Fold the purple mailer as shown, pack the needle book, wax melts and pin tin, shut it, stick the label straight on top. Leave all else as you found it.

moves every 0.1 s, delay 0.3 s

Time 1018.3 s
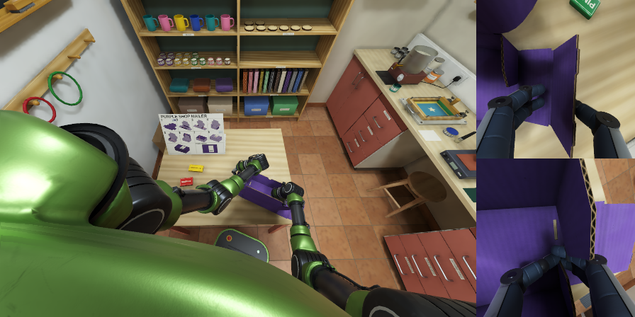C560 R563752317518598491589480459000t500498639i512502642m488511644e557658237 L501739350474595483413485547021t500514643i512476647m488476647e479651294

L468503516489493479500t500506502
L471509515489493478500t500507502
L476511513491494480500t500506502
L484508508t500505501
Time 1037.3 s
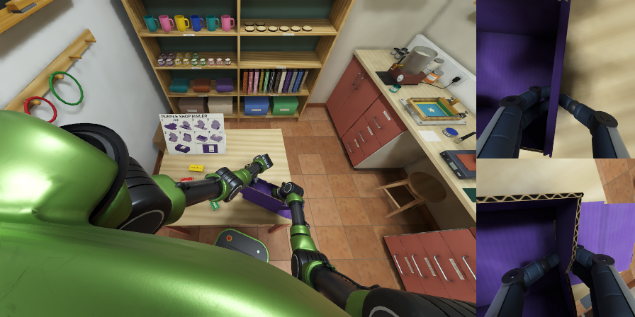C560 R563752318518598492589480459000t500499640i512511643m488512644e558658238 L519749347497596473409508540003t500511641i512491644m488490644e490643304

L500501498t500486494m500511496
hold
hold
hold
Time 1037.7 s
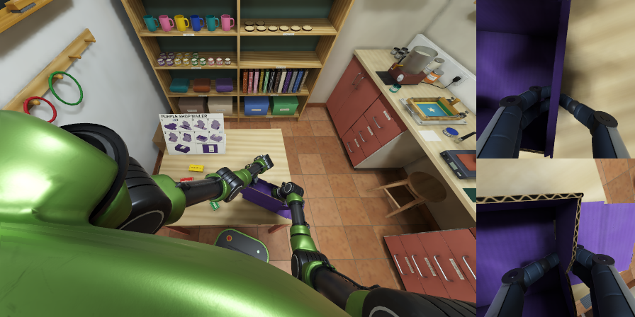C560 R563752317518598492589480459000t500499640i512511643m488512644e558658237 L519748347496596473409508541004t500511641i512490644m488490644e489643303

hold
R500506497t500494503i500502502m500500501
R500504497t500500501i500498500m500496499
R500503497t500506498i500493498m500492498
R500501497t500507497i500491497m500489496
R500500497
R500498497t500506498m500490497
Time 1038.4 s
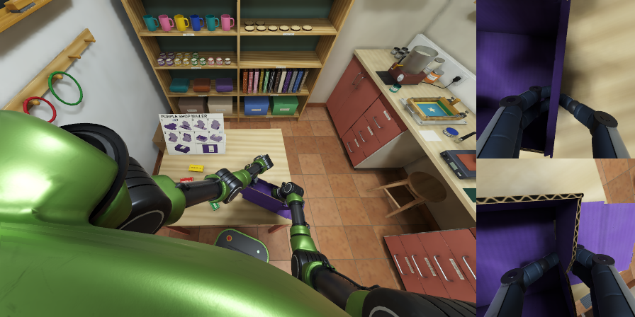C560 R563752317518598492589480459000t500498640i512513645m488513645e558658237 L519748346497596473409508541004t500511642i512490644m488490644e488644302

R500493497t500505498i500494498m500491497
R500484498t500504498i500495498m500492497
R499469499t500503499i500496499m500493498
R499456500t500501500i500498499m500495498
